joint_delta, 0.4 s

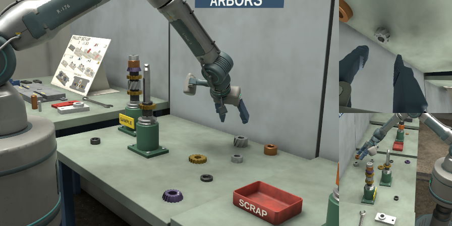R joints 4 54 86 70 30 -106, 766 61 107, 45 44 -78, -67 74 3, 63. Torso joints 193. Base. Camera -21 -1020 473, 45 85 -26, 88 -47 0

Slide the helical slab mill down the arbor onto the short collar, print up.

R470551439551401558500 B500500500
